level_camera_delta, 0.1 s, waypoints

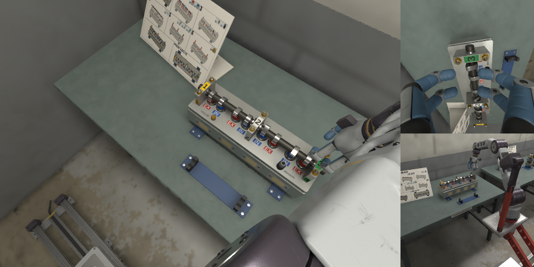R 307 538 205, -13 98 15, -74 1 -68, 36, tips 18 -26 131, 18 25 131, -18 26 131, -18 -26 130. Base. Camera 1639, -1 91 42, 100 1 0

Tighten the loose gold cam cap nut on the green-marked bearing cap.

R466452460500500500514t500494501i500507500m500507501r500492501 B500501500
